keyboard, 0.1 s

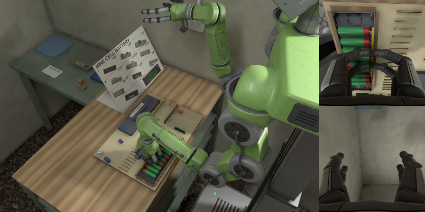R -19 570 1048, -84 18 51, -52 0 -85, 126, tips 18 -74 147, 18 74 147, -18 74 147, -18 -74 147. L -53 1079 646, 0 100 0, -85 0 52, 0, tips 18 8 130, 18 -7 130, -18 -7 131, -18 8 131. Base. Camera 1120, 0 75 67, 100 0 0

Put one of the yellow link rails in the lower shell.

L> d1 f1
